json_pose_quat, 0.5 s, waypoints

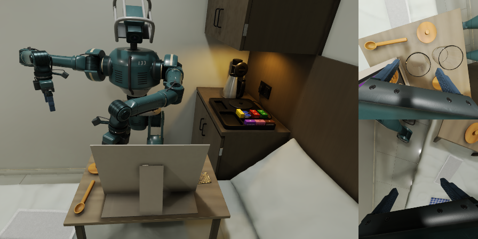R 361 -328 1057, 0 0 -100, 79 61 0, 110. L 584 30 958, -9 -17 -98, -93 38 2, 94. Base. Camera 1296 263 1494, -89 1 -45, -2 100 7
{"right": {"position": [0.361, -0.328, 1.057], "rotation": [0.000, -0.441, -0.897, 0.000], "gripper": 0.110}, "left": {"position": [0.584, 0.030, 0.958], "rotation": [0.083, 0.556, -0.825, 0.046], "gripper": 0.094}, "base": [0.000, 0.000, 0.000]}

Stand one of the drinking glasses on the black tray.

{"right": {"rotation": [0.001, -0.442, -0.897, -0.001]}, "left": {"position": [0.583, 0.033, 0.901]}}
